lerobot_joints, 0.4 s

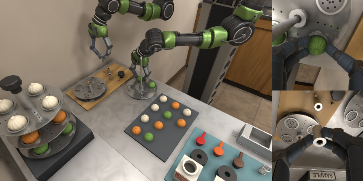R joints 0 8 105 -16 -79 -127, 583 -213 168, 15 26 -95, -67 73 10, 10, tips 0 -14 145, 12 14 146, -12 14 146. L joints -34 6 87 25 -61 138, 455 -83 39, 0 0 -100, 34 -94 0, 25, tips 0 21 145, 12 -21 146, -12 -21 147. Torso joints 762. Base. Camera 876 417 575, -44 -57 -70, -77 64 -3
{"right_j1.pos": -0.2, "right_j2.pos": 8.1, "right_j3.pos": 105.3, "right_j4.pos": -16.2, "right_j5.pos": -79.2, "right_j6.pos": -127.4, "right_grip.pos": 8, "right_thumb_x.pos": 0.0, "right_thumb_y.pos": -13.7, "right_thumb_z.pos": 144.6, "right_index_x.pos": 11.5, "right_index_y.pos": 13.7, "right_index_z.pos": 145.7, "right_middle_x.pos": -11.5, "right_middle_y.pos": 13.8, "right_middle_z.pos": 145.9, "left_j1.pos": -34.2, "left_j2.pos": 6.1, "left_j3.pos": 86.6, "left_j4.pos": 25.5, "left_j5.pos": -60.7, "left_j6.pos": 138.2, "left_grip.pos": 20, "left_thumb_x.pos": 0.0, "left_thumb_y.pos": 21.4, "left_thumb_z.pos": 144.9, "left_index_x.pos": 11.5, "left_index_y.pos": -20.9, "left_index_z.pos": 146.2, "left_middle_x.pos": -11.5, "left_middle_y.pos": -20.7, "left_middle_z.pos": 146.8, "t1.pos": 761.6, "forward.pos": 0.0, "left.pos": 0.0, "turn_left.pos": 0.0}

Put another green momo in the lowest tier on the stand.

{"right_j1.pos": -0.2, "right_j2.pos": 8.1, "right_j3.pos": 105.2, "right_j4.pos": -16.2, "right_j5.pos": -79.2, "right_j6.pos": -127.4, "right_grip.pos": 0, "right_thumb_x.pos": 0.0, "right_thumb_y.pos": -0.1, "right_thumb_z.pos": 139.2, "right_index_x.pos": 11.5, "right_index_y.pos": 1.9, "right_index_z.pos": 140.9, "right_middle_x.pos": -11.5, "right_middle_y.pos": 1.1, "right_middle_z.pos": 141.0, "left_j1.pos": -34.3, "left_j2.pos": 6.2, "left_j3.pos": 86.7, "left_j4.pos": 25.4, "left_j5.pos": -60.9, "left_j6.pos": 138.3, "left_grip.pos": 9, "left_thumb_x.pos": 0.0, "left_thumb_y.pos": 20.9, "left_thumb_z.pos": 145.0, "left_index_x.pos": 11.5, "left_index_y.pos": -20.9, "left_index_z.pos": 146.2, "left_middle_x.pos": -11.5, "left_middle_y.pos": -20.2, "left_middle_z.pos": 146.8, "t1.pos": 761.6, "forward.pos": 0.0, "left.pos": 0.0, "turn_left.pos": 0.0}
